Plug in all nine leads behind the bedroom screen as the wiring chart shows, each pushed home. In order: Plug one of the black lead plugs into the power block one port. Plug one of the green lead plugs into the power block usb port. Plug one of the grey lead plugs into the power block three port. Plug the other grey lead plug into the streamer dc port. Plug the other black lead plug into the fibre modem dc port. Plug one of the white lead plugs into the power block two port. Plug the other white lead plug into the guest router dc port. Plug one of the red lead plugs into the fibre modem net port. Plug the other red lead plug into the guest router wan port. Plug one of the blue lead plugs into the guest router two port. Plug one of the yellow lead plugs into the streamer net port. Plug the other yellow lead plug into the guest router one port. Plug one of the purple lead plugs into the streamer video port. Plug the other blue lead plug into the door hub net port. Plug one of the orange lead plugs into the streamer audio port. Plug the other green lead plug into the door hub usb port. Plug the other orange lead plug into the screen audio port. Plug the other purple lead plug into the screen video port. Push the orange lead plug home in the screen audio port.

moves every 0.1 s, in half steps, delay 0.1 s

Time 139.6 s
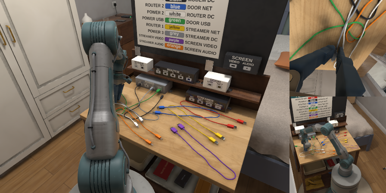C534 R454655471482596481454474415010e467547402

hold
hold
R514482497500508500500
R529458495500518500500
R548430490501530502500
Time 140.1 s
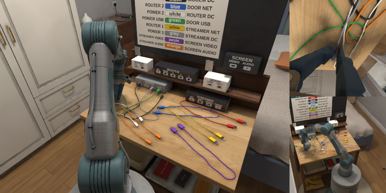C534 R455654471482596481452474416010e468546401

R558416486501538502500
R568410487501542502500
R573414487500542500500
R582424486500544500500
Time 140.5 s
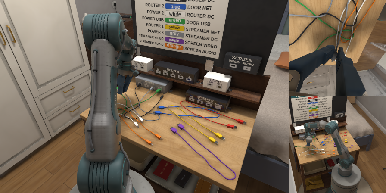C534 R466637469477596487433474430010e474539391

R592436484500546500500
R602454482500546500500
R609472481501544498500
R614488480501544498500
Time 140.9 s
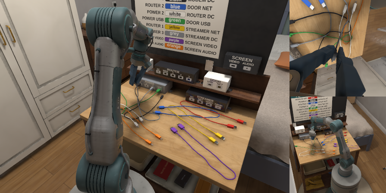C534 R485624466473596496414474455010e480534382

R616498479501542498500
R615502481501542498500
R613502480500542498500
R614508480500544498500
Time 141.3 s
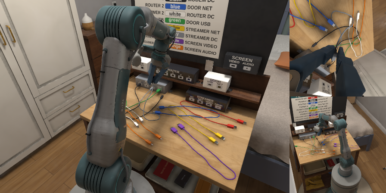C534 R509622463473596504405474484010e488533377

R614516479500544498500
R610536482500546496500
R601554482502548496500
R583576485501546496500
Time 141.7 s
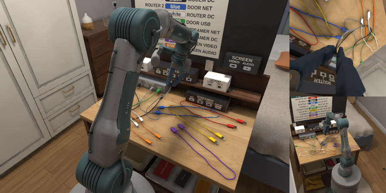C534 R532625459476596513404474515010e497535376

R567592488501544498500
R553598494501540497500
R543592498501534497500
R532578508501522497500
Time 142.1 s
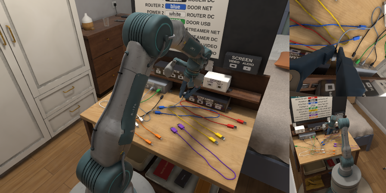C534 R548642456482596520414475544010e505539378

R525562517501512497500
R516538521
R510518518
R504506512
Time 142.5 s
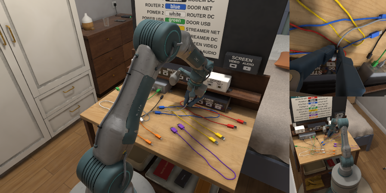C534 R554655459485596522419476553010e510544383

R502504506
hold
hold
hold
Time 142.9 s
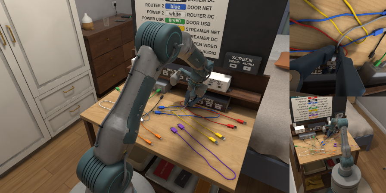C534 R555656461486596522419476553010e511546385

hold
hold
hold
hold
hold
hold
R496502501
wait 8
R500500500497500502500
R502498503495500503500
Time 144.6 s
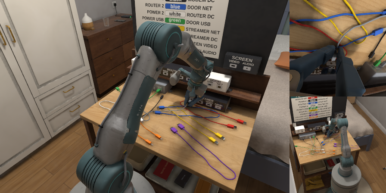C534 R554656461486596522419476553010e511546385

R505500507
R505500507498500501500
R505500507
R505500507
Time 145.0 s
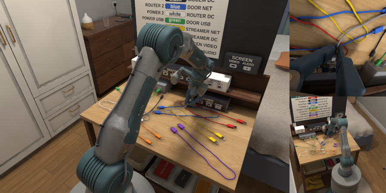C534 R556656462484597520419475553010e512547387

R504502509
R505502511
R506502513
R508502514
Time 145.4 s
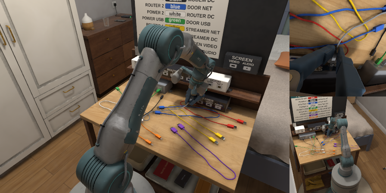C534 R556655463483597519419476554010e513549388

hold
hold
R500502503
R497502500
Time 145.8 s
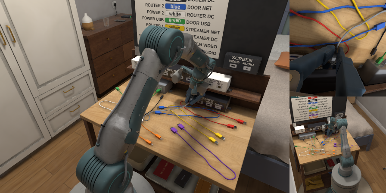C534 R557655464483597519419476554010e514549388

R496502498
hold
hold
R496500498500500500510
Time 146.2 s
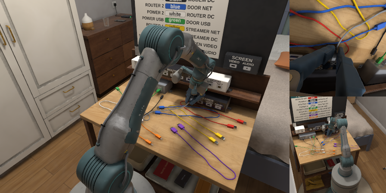C534 R557656464484597520419476554010e513549388

R496500498500500500509
hold
R499500498
R500488493
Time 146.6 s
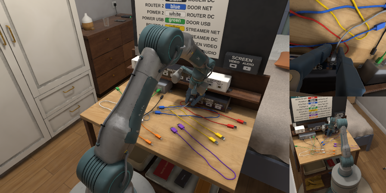C534 R557655464484597520419476554019e513549388

R499464484
R487440468499500498500
R473426451
R454422444499498498500
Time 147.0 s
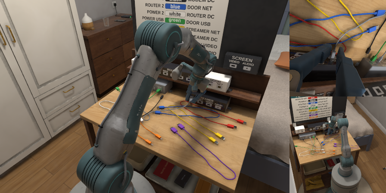C534 R555647460484597519419476554019e511545384

R437424451498498497500
R418436474
R404450498
R396462518497498499500
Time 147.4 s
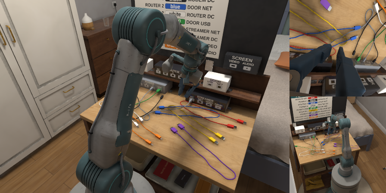C534 R542632452486597519418478554019e499533372

R395470531
R396474535497500499500
R395478537497500499500
R398478535
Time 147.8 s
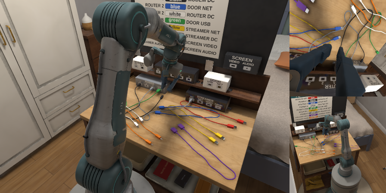C534 R521626458488598517418480554019e488530369

R405480535500498500500
R421482529
R440486521500500500500
R465492512
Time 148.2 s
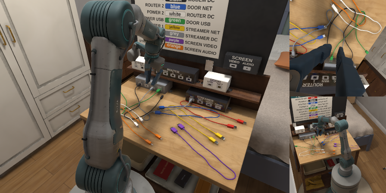C534 R502622465488598516417482553019e481529370

hold
hold
R501502497
hold
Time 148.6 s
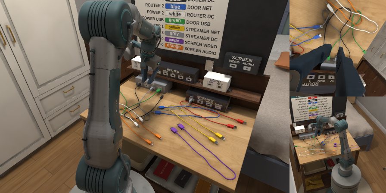C534 R499621467488598516418481554019e480529370

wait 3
R501500497
hold
hold
R501502497
R498504501500498500505
R486510512501490502500
R472518526501480502500
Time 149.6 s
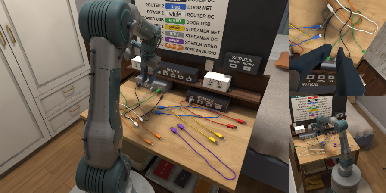C534 R499621467488598516417481553019e480529370

R454528543501468502500
R438536557502458503500
R427540565502454504500
R428542567504452505500
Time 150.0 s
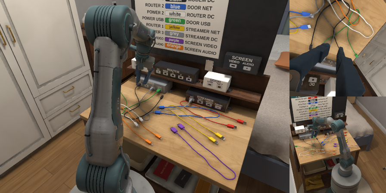C534 R489627477483598513407479531024e480533380

R427542568504450505500
R426542567503450505500
R427542569503450506500
R428544568502450506500
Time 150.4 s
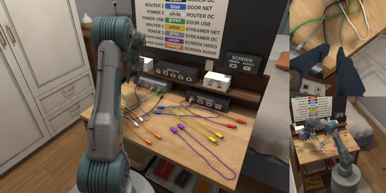C534 R474636491477597506403477496024e477542396

R432546564502452506500
R434546558501454504500
R447542549501460504500
R460538537501466504500
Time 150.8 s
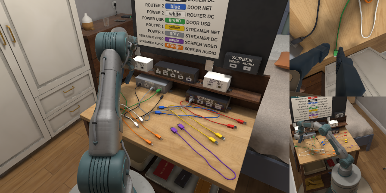C534 R460645505473596497411474463024e473558413

R478530521503478503500
R488520510501488503500
R495510502502494501500
hold
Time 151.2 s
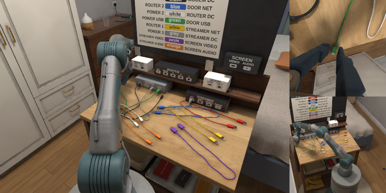C534 R455650509472596493418472451024e471568420

R498502499
hold
R501502498
hold
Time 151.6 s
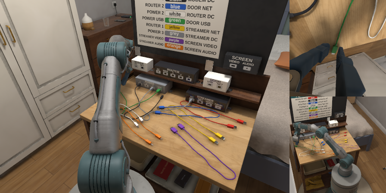C534 R455651510472596493418473450024e470569421

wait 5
R502500497
hold
hold
hold
R491518495501500498500
R482536495503500495500
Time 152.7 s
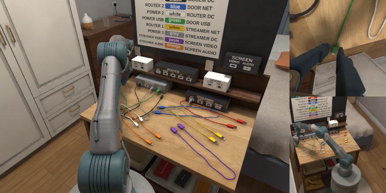C534 R455651510472596493418473450024e471569421

R481546494
R491538495502500497494
R498526496
R498514496
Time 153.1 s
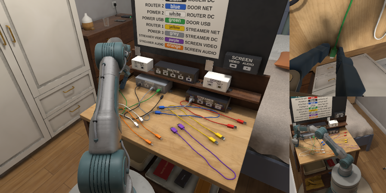C534 R452658509475597495417476450024e468570421

R498510496
hold
R499506497500500500497
hold
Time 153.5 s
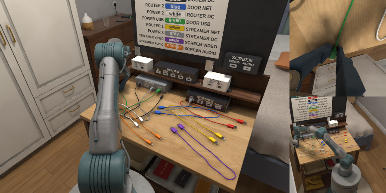C534 R452660509475597495417476450018e468570422

R499506497500500500492
hold
hold
hold
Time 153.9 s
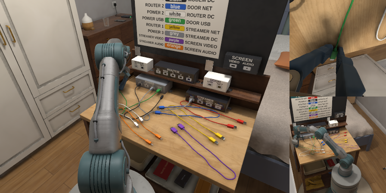C534 R452660509476597495417476450015e468570422

R499502497
R499492497
R499480497
R500468496
R502472497
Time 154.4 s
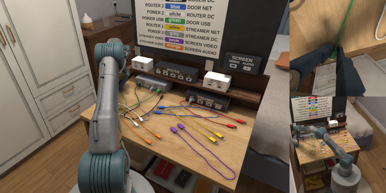C534 R451658509475597495417476450015e468570421

hold
R501498498
hold
hold
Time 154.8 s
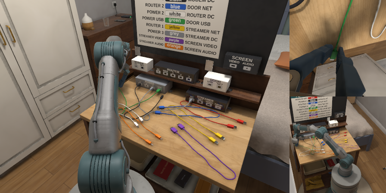C534 R452654509475597495417476450015e468568421

hold
R507484488499512502500
R515466478499524502500
R524442468502540501500
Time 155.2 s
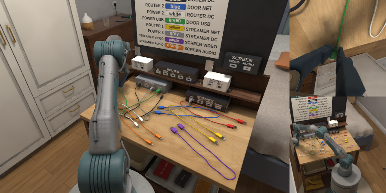C534 R452653508475597495414475455015e468567420

R530430459500552500500
R535422451499558502500
R538426448499560502500
R541438443500562500500
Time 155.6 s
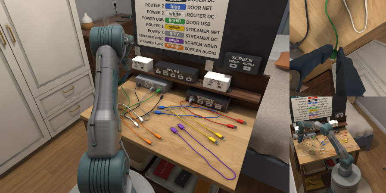C534 R458638500474596506404474488015e471552407

R546452438498562500500
R551468432498560500500
R555480426500560500500
R559490421500562500500
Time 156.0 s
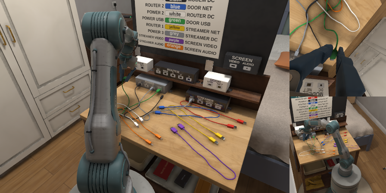C534 R468629487478596517409474531015e473538389

R562496416500562500500
R562500416500560500500
R562500416500560500500
R561500416500562500500
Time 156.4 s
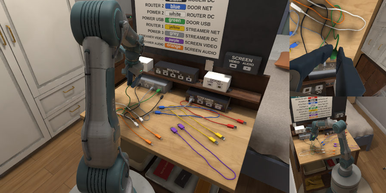C534 R480628470486596526431472567015e475529371

R562502416500562500500
R563502415498560499500
R563502416498560499500
R561504417499562497500
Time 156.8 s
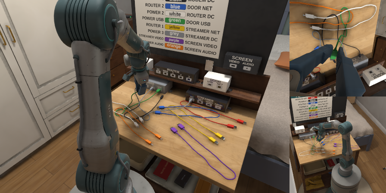C534 R493628453497595530467471590015e474524355

R560508419501562498500
R555520424500562498500
R551534430498562498500
R544554439498562498500
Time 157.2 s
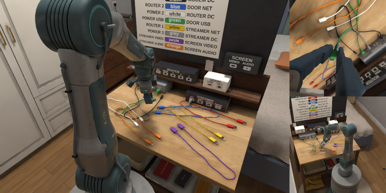C534 R505631437510595529509470595015e471522343

R539568448499560496500
R532576455499558496500
R526578463499554498500
R519574472499542498500
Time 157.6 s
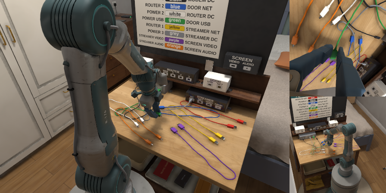C534 R513644427522595522548470583015e473522345

R513568479499528498500
R506556488499514498500
R500544494500506500510
R499524499
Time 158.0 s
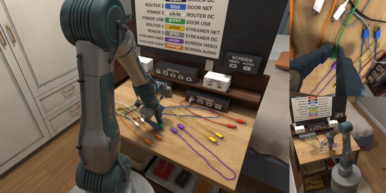C534 R515657424526595517561470573015e477524355

hold
R499504496
hold
R499506496499500499500
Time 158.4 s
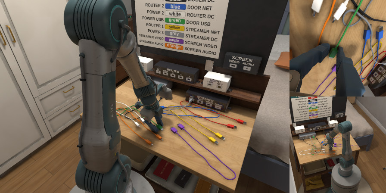C534 R515659424526595518562470573024e477525358

hold
hold
hold
R493480493
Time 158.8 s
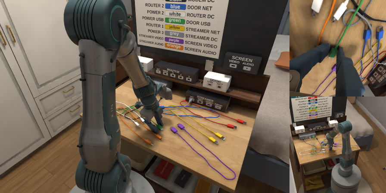C534 R515659424526595517562470573024e477525358

R490454492500498500500
R494424503500490500500
R506414516499480501500
R519420534495464504500
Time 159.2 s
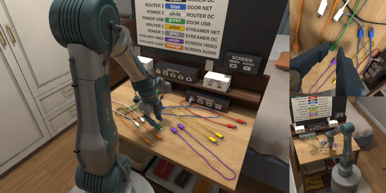C534 R514647424525595518558470576025e474523349

R530436548497450505500
R534448554494444506500
R535452554495442503500
R533452554494442502500
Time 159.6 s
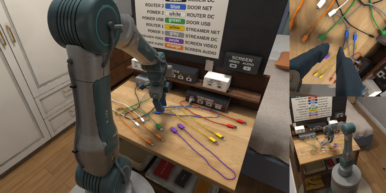C534 R520634433515597521530475592025e475523347

R532454551494442502500
R531460545494448501500
R527466538496456500500
R520474528498468500500
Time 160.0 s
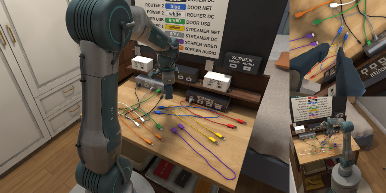C534 R527625443506598520493480598025e480524354

R510482519498478500500
R505492509
R502500502500496500500
hold
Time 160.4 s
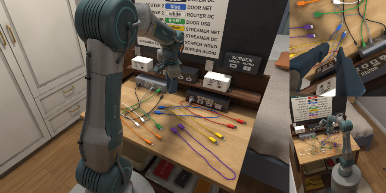C534 R530621447503598520480481596025e482525358

R498502498
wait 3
R496502499
hold
hold
